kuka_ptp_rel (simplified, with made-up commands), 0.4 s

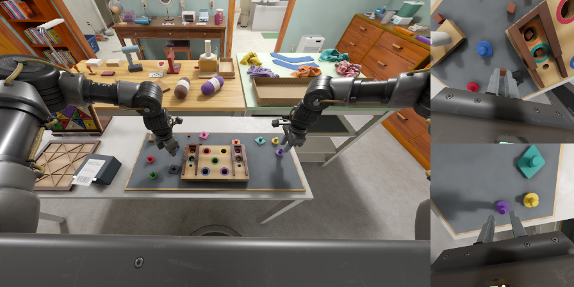R joints 101 38 -122 100 -64 4 60, 521 -316 78, 0 0 -100, 100 1 0, 32. L joints 96 28 -113 109 -69 -2 122, 484 204 74, 0 0 -100, -73 -68 0, 12. Torso joints 695. Base. Head 1 53. Camera 124 1 622, 60 1 -80, 2 -100 0

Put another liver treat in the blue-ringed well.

R: PTP_REL {A1 0.17, A2 0.01, A3 0.05, A4 0.14, A5 -0.14, A6 0.08, A7 0.11}
L: PTP_REL {A1 1.69, A2 -7.44, A3 0.79, A4 5.01, A5 0.09, A6 -0.02, A7 -2.55}
L: GRIP(10.5)
SET_torso({t1 -1.3})
